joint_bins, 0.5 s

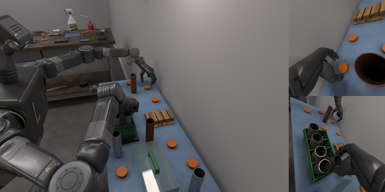R joints 99 45 -78 117 -101 68 -151, 471 -76 135, 0 1 -100, 70 71 0, 31, tips 15 25 124, 24 70 125, 7 71 125, -10 40 59, -21 40 54. L joints 99 42 -93 51 114 -57 -39, 686 329 56, 1 0 -100, -77 64 -1, 57, tips 15 -11 124, 24 -82 125, 6 -83 125, -10 -40 66, -21 -39 60. Torso joints 191. Base. Camera 398 -667 659, 21 79 -57, 97 -26 0

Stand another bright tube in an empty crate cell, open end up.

128 129 128 128 129 128 127 41 129 129 127 128 127 128 128 128 128 128 129 127 127 129 126 128 128 128 128 128 128 128 152 128 128 128 128 128 128 128 128 128 128 128 128 128 128 128 128 128 128 128
